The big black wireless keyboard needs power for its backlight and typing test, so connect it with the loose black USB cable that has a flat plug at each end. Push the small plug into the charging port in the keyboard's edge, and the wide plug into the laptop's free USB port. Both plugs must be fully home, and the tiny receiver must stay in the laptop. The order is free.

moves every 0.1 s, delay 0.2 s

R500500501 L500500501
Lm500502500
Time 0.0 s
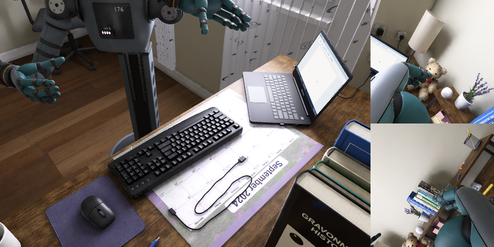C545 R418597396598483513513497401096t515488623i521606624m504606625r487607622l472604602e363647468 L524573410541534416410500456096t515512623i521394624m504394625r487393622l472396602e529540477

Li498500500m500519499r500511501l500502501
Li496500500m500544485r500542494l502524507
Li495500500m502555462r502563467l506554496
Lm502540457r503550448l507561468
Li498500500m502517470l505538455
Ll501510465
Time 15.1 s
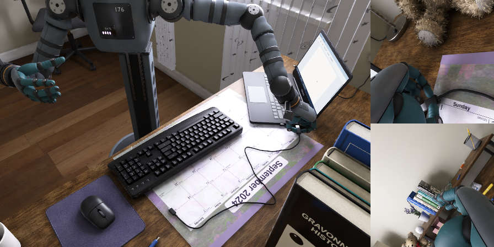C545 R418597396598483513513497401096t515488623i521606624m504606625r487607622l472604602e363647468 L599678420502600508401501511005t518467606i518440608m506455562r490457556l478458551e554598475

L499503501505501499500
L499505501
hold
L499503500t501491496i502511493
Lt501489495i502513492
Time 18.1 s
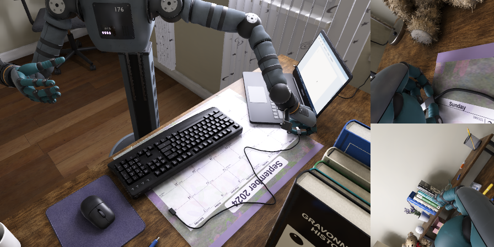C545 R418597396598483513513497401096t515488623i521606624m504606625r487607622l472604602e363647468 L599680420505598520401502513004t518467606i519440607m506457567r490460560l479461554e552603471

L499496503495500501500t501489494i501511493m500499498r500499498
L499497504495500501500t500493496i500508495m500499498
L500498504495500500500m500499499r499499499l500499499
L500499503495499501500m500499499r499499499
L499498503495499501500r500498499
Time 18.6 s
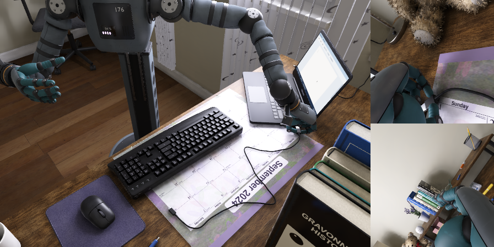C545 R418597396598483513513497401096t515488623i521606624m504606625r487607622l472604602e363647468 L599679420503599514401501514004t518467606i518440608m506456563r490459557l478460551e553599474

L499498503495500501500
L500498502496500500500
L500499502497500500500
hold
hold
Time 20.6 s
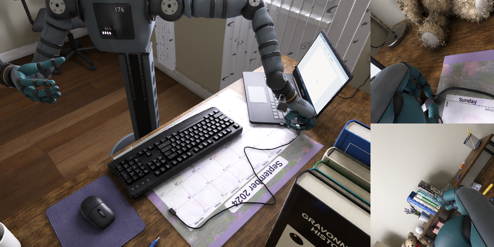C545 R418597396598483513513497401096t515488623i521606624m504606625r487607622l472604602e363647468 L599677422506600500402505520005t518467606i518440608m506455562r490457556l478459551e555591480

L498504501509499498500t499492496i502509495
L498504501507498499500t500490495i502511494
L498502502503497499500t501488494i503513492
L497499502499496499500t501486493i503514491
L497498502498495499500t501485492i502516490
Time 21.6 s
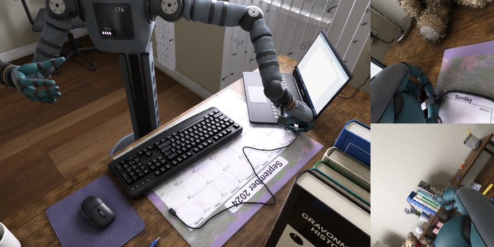C545 R418597396598483513513497401096t515488623i521606624m504606625r487607622l472604602e363647468 L598679423508598516401506510004t517467606i520440608m506455562r490457555l478458551e554599475

L500499503500499498500
Lt502483490
hold
hold
L500499503501499503500
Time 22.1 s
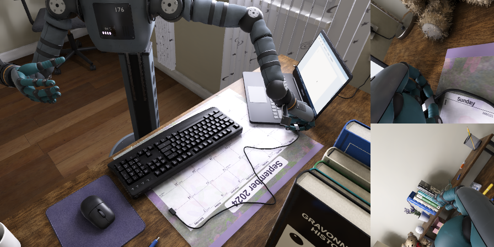C545 R418597396598483513513497401096t515488623i521606624m504606625r487607622l472604602e363647468 L599679423507598516400506507005t517467606i518440608m506455562r490457555l478458551e554599475

L500500504502498505500
L500500504502498505500
L500500505502498504500
L499499505501501500500
L498499506500504497500
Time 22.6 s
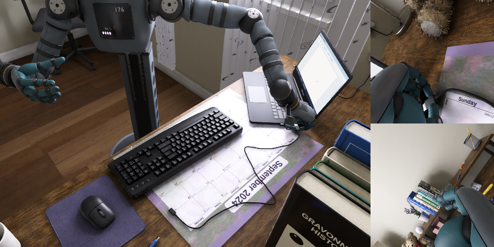C545 R418597396598483513513497401096t515488623i521606624m504606625r487607622l472604602e363647468 L599679424501598519400500505005t518467606i518440608m506455562r490457555l478458551e553600474

L499500507500501500500
L501500507501496504500
L500499506500499502500
L498499506500504497500
L499500506500502498500
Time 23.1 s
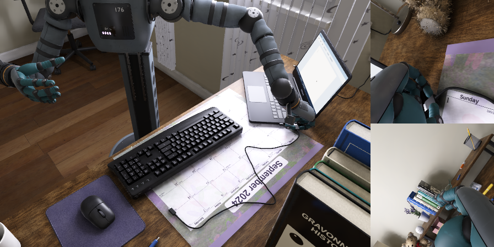C545 R418597396598483513513497401096t515488623i521606624m504606625r487607622l472604602e363647468 L599679425498598519400497505005t519467606i518440607m506455562r490457555l478458551e553599474

L500500506500498501500
hold
hold
L500500505501499500500t499483491i504517489
hold
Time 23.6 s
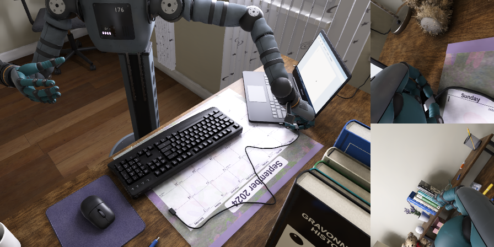C545 R418597396598483513513497401096t515488623i521606624m504606625r487607622l472604602e363647468 L599679425499598519400498507005t519467606i518441607m506455562r490457555l478458551e554598475

hold
L498499502t499487493i503513492
L497499500t500495498i501505498
L498499499t500501500i499500500
Lt500502500i497498500
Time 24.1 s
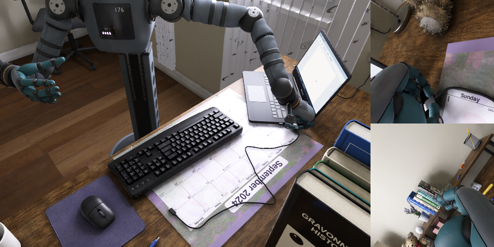C545 R418597396598483513513497401096t515488623i521606624m504606625r487607622l472604602e363647468 L599679425499598520400498506005t519467607i519441608m506455562r490457555l478458551e554599475

L499500500t501503501i499498500
L499498500t500503501i499497500
L499490499t500505500i499494500m500501502r500501501l500501501
L499481499t499504499m500501506r500501502l501503503
L499479500t499502499r500502506l501503504
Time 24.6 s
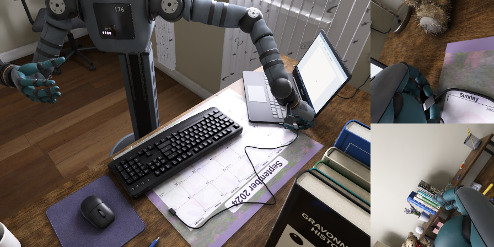C545 R418597396598483513513497401096t515488623i521606624m504606625r487607622l472604602e363647468 L598679425499598520400498506009t519470607i518438608m506455562r490457555l478458551e553599474

L499482500m500500506r500501504l501501505
L499489500t499500500m500500506r500501506l500500504
Lr500501505l500500502
Lm500500503l500500502
hold
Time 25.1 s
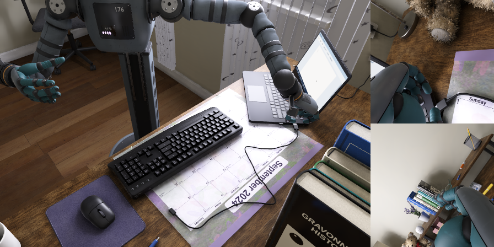C545 R418597396598483513513497401096t515488623i521606624m504606625r487607622l472604602e363647468 L598670424499598520400498506015t518474606i517433608m506456570r490459561l479461556e554595476

Lt501497504i503506502m499504501r500503502l501502503
Lt501493505m500500505r499499507l501499506
Lt501494505i503506502m499498508r499499507l500499506
Lt499497504i501506501m500497508r498498508l498499506
Lt499500504i501504502m499497508r499498508l498499506
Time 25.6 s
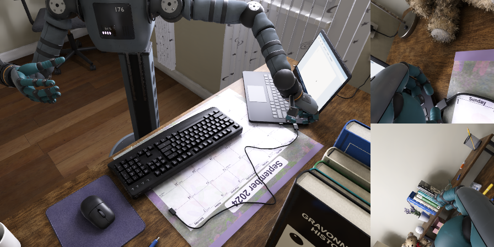C545 R418597396598483513513497401096t515488623i521606624m504606625r487607622l472604602e363647468 L598670424499598520400498506011t518473609i519436609m506458574r490461567l479462560e554595476

Lt499501504i500502502m500496508r499497508l499498506
Lt499502504i500499503m500495508r500496508l499498507
Lt500502504i500498503m500495508r500496508l499497506
Lt500503503i500498503m499494508r500495507l500496506
Lt500503503i500497503m499494507r500495507l500496506
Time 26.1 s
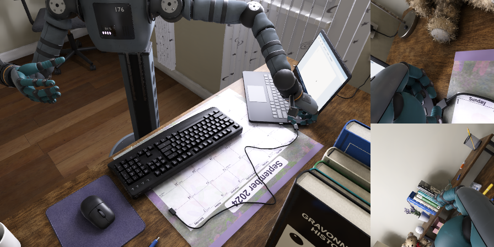C545 R418597396598483513513497401096t515488623i521606624m504606625r487607622l472604602e363647468 L598670424499598520400498506008t517469616i521442613m505452589r488457581l477459571e554595476

Lt499503503i500497503m499493507r500494507l500495506
Li500497503m500494506r500494507l500495506
Lt499503502i500497503m500496505r500493507l500496505
L499499501500501500500t499505503i500497503m500498504r500492506l500497504
L499499501500504501500i500496502m500498504r500492506l500498504
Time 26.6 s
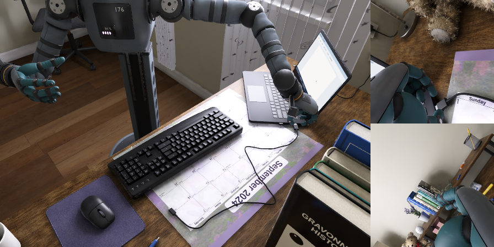C545 R418597396598483513513497401096t515488623i521606624m504606625r487607622l472604602e363647468 L598670424499598520400498506018t516473621i521438618m504443600r489450592l476453580e554595476

L499499502500507501500i500496502m500498504r500491506l500499503
L499498502499511501500i500496502m500498504r500491505l501499503
L498498502499514502500i500497502m500498504r499491505l501499503
L499498502500516503500i500497502m500498504r500493504l501499503
L499498501499517503500i500497502m500498504r500495504l500498503
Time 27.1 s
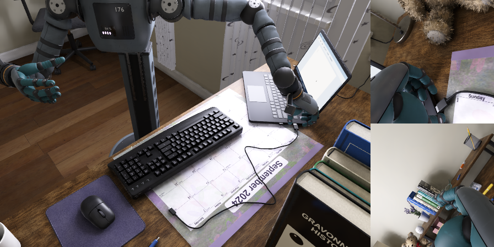C545 R418597396598483513513497401096t515488623i521606624m504606625r487607622l472604602e363647468 L598670424499598520401497514029t515479625i521432622m504439607r489437602l476449587e554593478

L499498502499517503500i500496502m500498504r500497503l500498503
L499498502499517503500m500498504r500497503l500498503
L499498502499518503500m500498504r500497503l500499503
L498498502500518503500m500497503r500497503l500498503e500497507
L498498501500517503500m500497503r500497503l500498503
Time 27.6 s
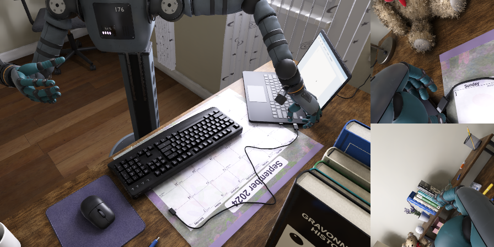C545 R418597396598483513513497401096t515488623i521606624m504606625r487607622l472604602e363647468 L598670425500598519411491544033t515479625i521426625m504435614r488428609l477446592e554586482

L499497501499517503500m500497503r500497503l500498503
L499498502499517502500m500497503r500497503l500498503
L499498502499517502500m500497503r500497503l500498503
L499498502500518503500m500497503r500496502l500497503
L499498502500518503500m500497503r500496502l500497502
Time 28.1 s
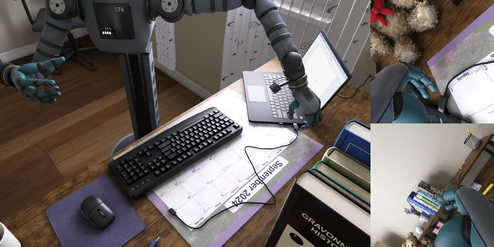C545 R418597396598483513513497401096t515488623i521606624m504606625r487607622l472604602e363647468 L598669425501598518434487574036t515479625i521425626m504430620r488422615l477443598e554583485

L498498501499518503500m500497503r500496502l500497502
L498498502499518503500r500496502l500497502
L499499502500518502500r500496502l500498502
L499499501500517502500r500496502l500498502
L498498501499518503500r499496502l500497502
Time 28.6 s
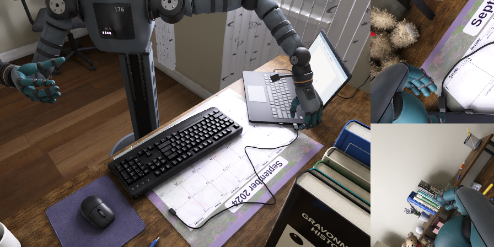C545 R418597396598483513513497401096t515488623i521606624m504606625r487607622l472604602e363647468 L598668425501599517460485590039t515479625i521425626m504426625r488416618l477439601e554585487

L498498502499518503500r499496501l500497502
L498498502500516503500r500495501l500497502
L499498502500515502500r500496501l500497502
L499498501499511501500l500497502
L499499501499507501500l500496501
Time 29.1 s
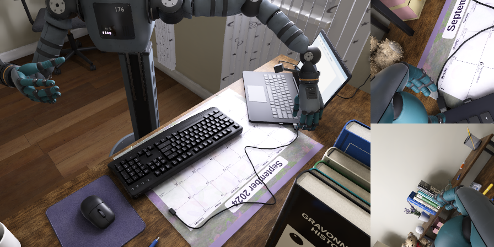C545 R418597396598483513513497401096t515488623i521606624m504606625r487607622l472604602e363647468 L597668426501599515495485599039t515479625i521425626m504425625r487408621l477434605e555590484

L499499501500504501500l500496501
Ll499496501
hold
Ll500497501
L499500501l500497501
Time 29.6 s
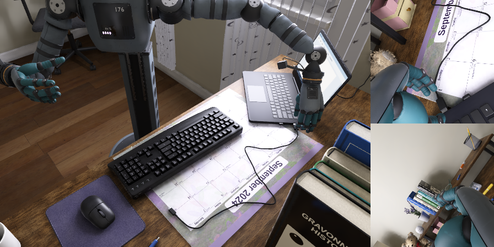C545 R418597396598483513513497401096t515488623i521606624m504606625r487607622l472604602e363647468 L597667426501599515508485599039t515479625i521425626m504425625r487406622l477428608e555593481

L499505502500499499500l500497501
L500510502l499497501
L500512502501499499500l499496501
L500511501l499496500
L499509501l500495500
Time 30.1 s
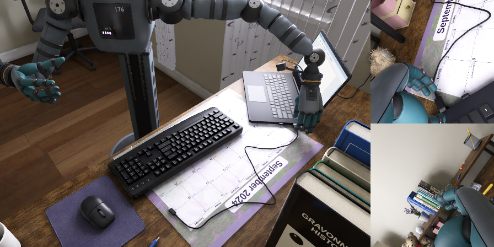C545 R418597396598483513513497401096t515488623i521606624m504606625r487607622l472604602e363647468 L597669426501599515507485599039t515479625i521425626m504425625r487406622l476424609e555593480

L499507501l500496500
Ll500496500
L498505501l499496500
L499505501t500500499l499496499
Ll499495499
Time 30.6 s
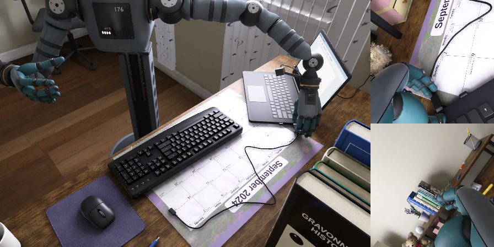C545 R418597396598483513513497401096t515488623i521606624m504606625r487607622l472604602e363647468 L598673426502599516506484599039t515479625i521425626m504425625r487406622l475416610e554595478

Lt501500500i500508500m500507500l499495499
Lt502500500i502506501m499507502l499497499
Lt501500500i501506501m499507502l499496499
Li501506500m499507501
Li500506500m500507501l500498500
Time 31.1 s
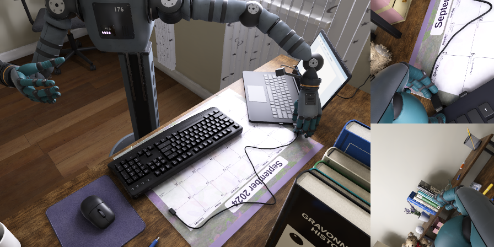C545 R418597396598483513513497401096t515488623i521606624m504606625r487607622l472604602e363647468 L598674426502599516506484598036t515480624i521429626m504429625r487406622l473408608e554596477

Lt500499500i500506500m500507501l500499500
Lt499498499i499506500m500507500
Lt499498499i499506500m501509499
Lt499497499i499506500m501507499
Lt499498499i499507499
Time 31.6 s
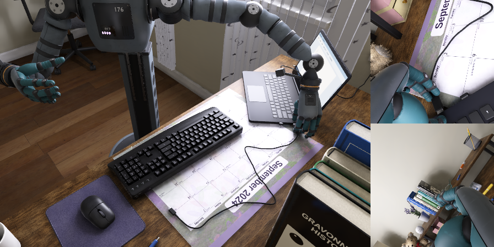C545 R418597396598483513513497401096t515488623i521606624m504606625r487607622l472604602e363647468 L598674425502599515506485599033t515483623i522435627m503436629r487406622l472405607e554596477

Li498508498m500504499
hold
Lt500499500i499506499
Lt501499500m501502500
Li500508498m501508496
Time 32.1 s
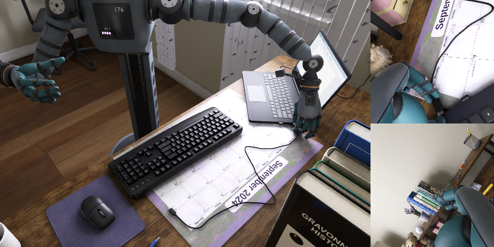C545 R418597396598483513513497401096t515488623i521606624m504606625r487607622l472604602e363647468 L598674425502599515506485599030t514483622i520438627m503438629r487406622l472405607e554596477

Li500512496m501514494
Lm501513494
Lt503498499i500509497
Lt503496499m501508496
Lt504496499m501508497
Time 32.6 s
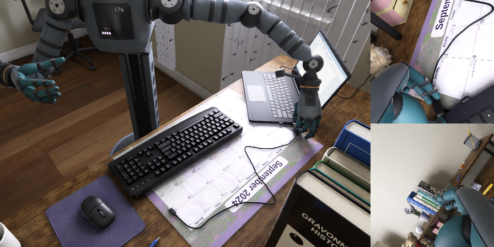C545 R418597396598483513513497401096t515488623i521606624m504606625r487607622l472604602e363647468 L598674424501599515506485599028t513485622i521442627m503442627r487406622l472405607e554596477

L499502507
Lt502497500
hold
hold
Lt501497500
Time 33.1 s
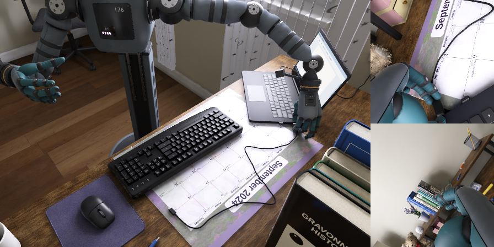C545 R418597396598483513513497401096t515488623i521606624m504606625r487607622l472604602e363647468 L598674424501599515507485599027t515484621i521442627m504442627r487406622l472405607e554596477

Lt501498500m501507497
hold
hold
Lt501499500
Li499507498
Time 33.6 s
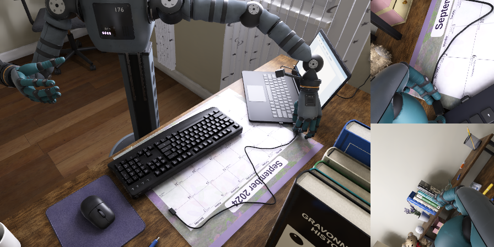C545 R418597396598483513513497401096t515488623i521606624m504606625r487607622l472604602e363647468 L598674425501599515506485599026t515483622i521443626m504442627r487406622l472405607e554596477

hold
hold
Lt501499500
Lt501500500
hold
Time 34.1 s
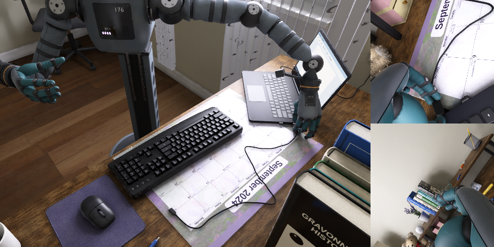C545 R418597396598483513513497401096t515488623i521606624m504606625r487607622l472604602e363647468 L598674425501599515506485599026t515483621i521443626m504442627r487406622l472405607e554596477

hold
hold
hold
Lt501501500
Le500501499
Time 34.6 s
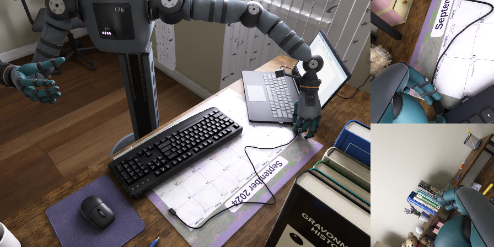C545 R418597396598483513513497401096t515488623i521606624m504606625r487607622l472604602e363647468 L598674425501599515506485599026t515483621i521443626m504442627r487406622l472405607e554596477

Li500508498e500501499
Lt501501500e499501499
Le499501499
Lt501501500i499507497m500508496e500501499
Le500502499
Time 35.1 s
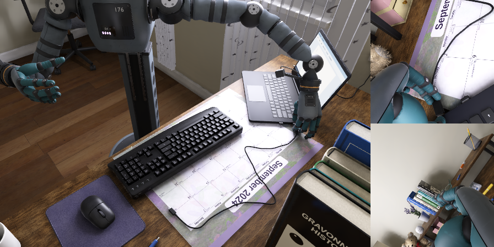C545 R418597396598483513513497401096t515488623i521606624m504606625r487607622l472604602e363647468 L598674425501599515506485599026t515484621i522443627m504442627r487406622l472405607e554596477

Lm501509496e500502499
Le499517510
Lt502501500i499507498e499521512
Lm500508497e499526514
Le498531516
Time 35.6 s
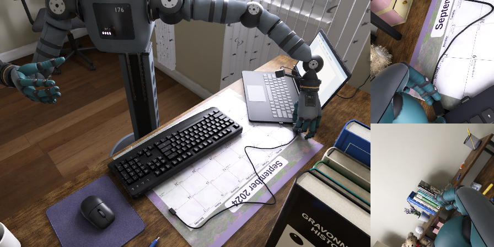C545 R418597396598483513513497401096t515488623i521606624m504606625r487607622l472604602e363647468 L598674424501599515507485599026t514485621i521444626m505443626r487406622l472405607e554596477

Lm500508496e497536517
Le496542518
Lt502501500e495547519
Li500507497e493553519
L499502507499500500500i499508497e493556522
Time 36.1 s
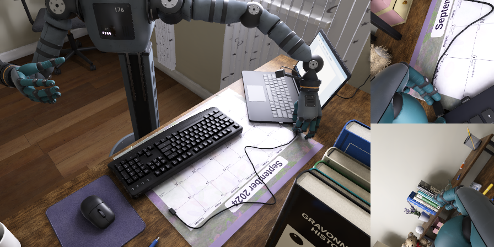C545 R418597396598483513513497401096t515488623i521606624m504606625r487607622l472604602e363647468 L598674424501599515507485599027t515485621i521444626m505444626r487406622l472405607e554596477

L499503507496500500500i499507498e494552526
L499503508493500500500i499507498m500508496e495547530
Re501499498 L499504509490500500500t501500500e489568534
L497504509490500502500t497500500e485573531
Lt499495499i500501499m500507496e484579521
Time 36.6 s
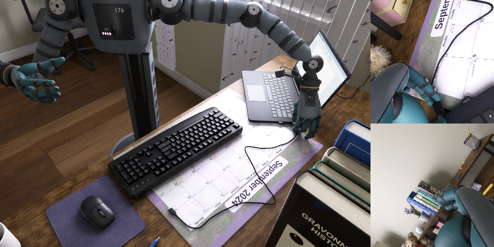C545 R418597396598483513513497401096t515488623i521606624m504606625r487607622l472604602e362648467 L598674425502599515507485599026t515486621i521445626m505445626r487406622l472405607e554597478

L471546493492501509500e484587510
L462554481t501496500e484584499
L456557471e484578490
Le485568483
Le487555479
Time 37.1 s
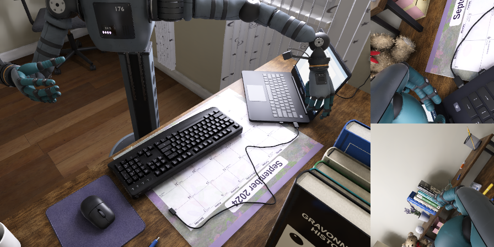C545 R418597396598483513513497401096t515488623i521606624m504606625r487607622l472604602e363647468 L609662436510599509501490600014t515482620i521450624m505456619r487406622l472405607e554598490

L465530463e491538479
Le494522484
Le498508495
Li500498502e499504500
Lt503500500i500498501e499504501
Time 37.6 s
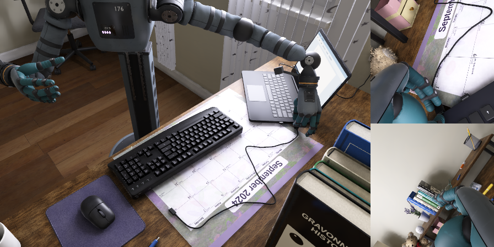C545 R418597396598483513513497401096t515488623i521606624m504606625r487607622l472604602e363647468 L598673426502600505507495600011t515481620i520454622m505456619r487406622l472405607e551614486

Lt504499500
Lt505499500
Lt507499500
Lt507501500i500493501m499491503
Li499494501m499492501
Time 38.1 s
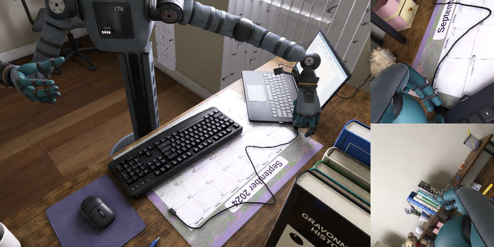C545 R418597396598483513513497401096t515488623i521606624m504606625r487607622l472604602e363647468 L598674426502600506507494600012t514481620i520454622m505457619r487406622l472405607e551614485

Lt507502501i499494501m499492501
Lt507502501i498493501m500491502
Li499493501m500490503
Li499491502m500490503
Li501487504m500490502
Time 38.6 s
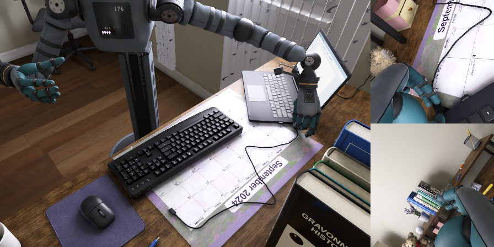C545 R418597396598483513513497401096t515488623i521606624m504606625r487607622l472604602e363647468 L598674425502600506507494600019t516481620i519450622m504446621r487406622l472405607e551614485

Li503487504m500490502
Lt505502501i503487504m500491501
Li503487502
Li500494501
Lt504501501i499499500
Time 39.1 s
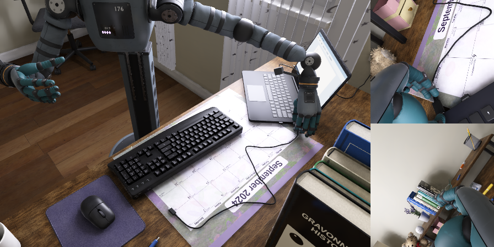C545 R418597396598483513513497401096t515488623i521606624m504606625r487607622l472604602e363647468 L598674425502600506507494600034t516481620i521435626m504430625r487406622l472405607e551614485

hold
L498506504500499501500t503501501
L498504503502499501500i499501500
L498502503504499500500
L498499503504499500500
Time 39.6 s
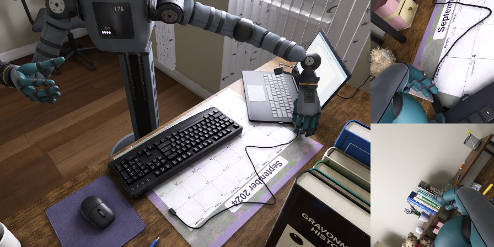C545 R418597396598483513513497401096t515488623i521606624m504606625r487607622l472604602e363647468 L598674426502600506507494600037t516480620i521430626m504427625r487406622l472405607e551614485

L498497503504499500500t503503501
L499494502504499500500t499501500m500501500
L499494502503500499500t497500499i500499499
Li501498499
L499498502500500500500t498500500
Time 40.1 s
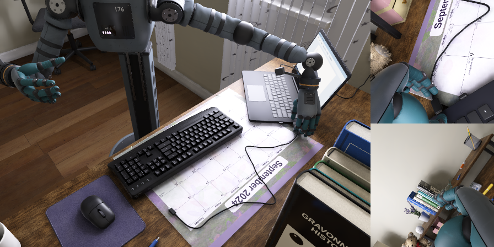C545 R418597396598483513513497401096t515488623i521606624m504606625r487607622l472604602e363647468 L598673426501599515506485599039t518482621i520431626m504426625r487406622l472405607e551615483

Li501498500
hold
Li500499500
hold
hold
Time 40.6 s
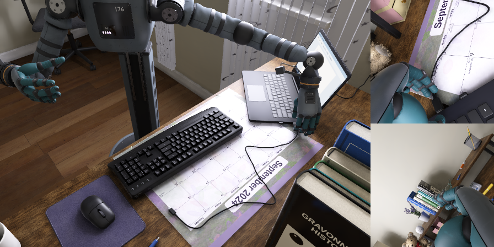C545 R418597396598483513513497401096t515488623i521606624m504606625r487607622l472604602e363647468 L598672427502598517506483598039t515482621i521428625m504427625r487406622l472405607e551615483

hold
L499500500498500500500
L500502500496500500500
L500503501495500501500
L499504502495500501500
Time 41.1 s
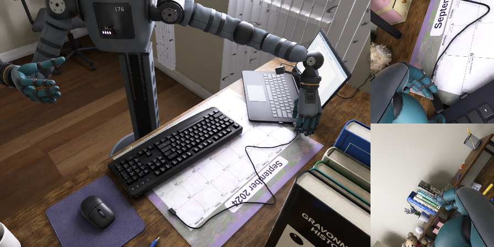C545 R418597396598483513513497401096t515488623i521606624m504606625r487607622l472604602e363647468 L598672426502599516506484598039t515482621i521428625m504427625r487406622l472405607e551615483

L498506501
L498508501
hold
L499509502
hold
